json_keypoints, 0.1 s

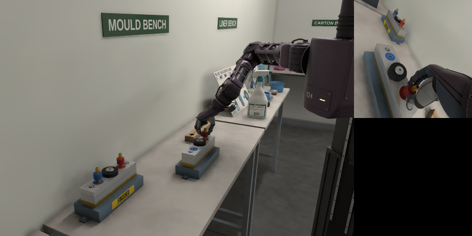R 368 -326 118, 0 -3 -100, 99 -15 0, 17, tips 9 25 104, 20 54 105, 5 54 105, -8 36 47, -19 35 43. Base. Camera 703 754 559, -19 -93 -32, -98 19 0
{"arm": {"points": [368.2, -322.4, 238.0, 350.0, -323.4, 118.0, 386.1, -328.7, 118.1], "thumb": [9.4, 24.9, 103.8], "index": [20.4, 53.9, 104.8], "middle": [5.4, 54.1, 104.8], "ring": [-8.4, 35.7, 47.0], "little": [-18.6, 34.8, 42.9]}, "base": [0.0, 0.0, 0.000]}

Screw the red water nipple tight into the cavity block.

{"arm": {"points": [367.7, -322.9, 237.7, 356.8, -324.1, 117.7, 377.8, -328.7, 117.8], "thumb": [19.8, 52.6, 91.8], "index": [18.0, 40.7, 100.1], "middle": [4.7, 40.9, 99.0], "ring": [-8.5, 35.7, 46.6], "little": [-17.5, 34.1, 43.3]}, "base": [0.1, 0.0, 0.000]}
